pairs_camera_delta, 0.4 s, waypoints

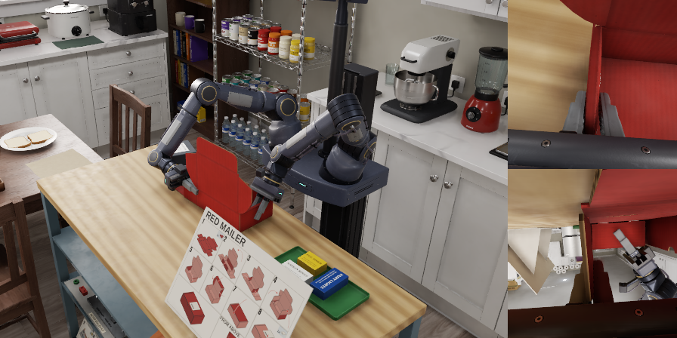R -205 77 1945, 69 51 -51, 70 -32 64, 3. L 4 158 1863, -43 90 5, -70 -37 62, 15. Base. Camera 1075, 2 -88 -48

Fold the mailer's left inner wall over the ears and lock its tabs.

R: position x=+0 y=+1 z=+2 rotation rx=+0.0 ry=-0.4 rz=+0.1 grip=-3 | L: position x=-2 y=+6 z=+3 rotation rx=-0.5 ry=+0.2 rz=-0.5 grip=-9 | base forward=+0 left=+0 turn_left=+0.0
